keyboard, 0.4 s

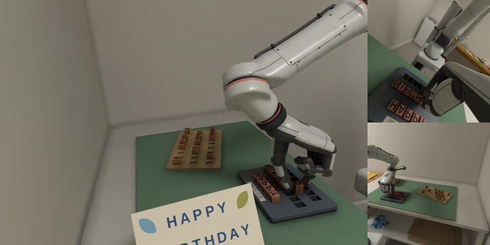R 245 375 560, 3 100 1, 98 -3 18, 11, tips 22 42 176, 22 87 178, 9 62 105, -14 57 94, -30 56 85. Base. Camera 431, -3 34 94, 100 9 0

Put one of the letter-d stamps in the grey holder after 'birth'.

> a1 r2 w1 x7 thumb 0 3 0 index 0 -5 0
